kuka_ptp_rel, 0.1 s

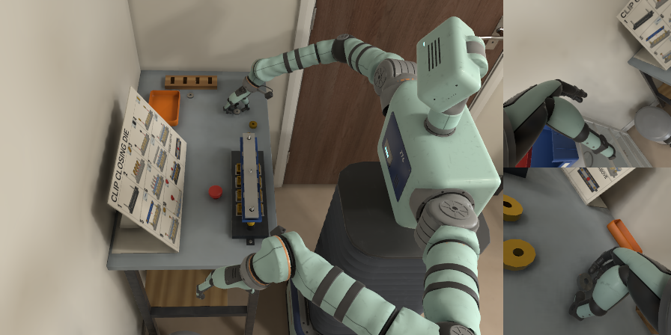R joints 17 70 -32 73 104 -37 -20, 462 -508 -3, 0 0 -100, 97 26 0, 22, tips 14 15 90, 14 63 91, 5 37 62. L joints 98 93 -86 115 99 -69 69, 498 321 324, 0 0 -100, -100 0 0, 81, tips 13 10 103, 18 -89 104, 3 -90 105. Torso joints 287. Base. Camera 504 681 1195, -6 -61 -79, -100 3 5

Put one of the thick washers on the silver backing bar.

R: GRIP(18.5)
R: SET_thumb({thumb_x 0.0, thumb_y 2.1, thumb_z -0.1})
R: SET_index({index_x 0.6, index_y -3.2, index_z 0.5})
